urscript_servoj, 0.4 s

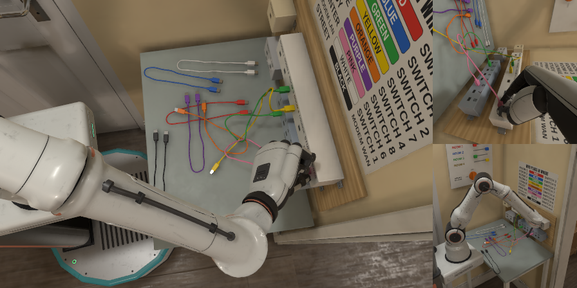R joints 33 24 111 -81 -66 10, 675 -157 243, 76 -8 -65, 15 99 5, 0, tips 21 52 177, 22 82 179, 10 64 89, -14 61 79, -32 59 72. Torso joints 556. Camera 450 -270 920, 7 32 -95, 97 -24 -1
servoj([0.5795, 0.4270, 1.9458, -1.4157, -1.1573, 0.1666])
rq_move(255)
set_thumb([0.021, 0.052, 0.177])
set_index([0.022, 0.082, 0.179])
set_middle([0.010, 0.064, 0.089])
set_ring([-0.014, 0.061, 0.079])
set_little([-0.032, 0.059, 0.072])
set_torso([0.556])

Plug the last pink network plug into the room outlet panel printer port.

servoj([0.5785, 0.4271, 1.9476, -1.4126, -1.1541, 0.1620])
rq_move(245)
set_thumb([0.021, 0.048, 0.176])
set_index([0.021, 0.087, 0.178])
set_ring([-0.014, 0.062, 0.079])
set_little([-0.032, 0.059, 0.073])
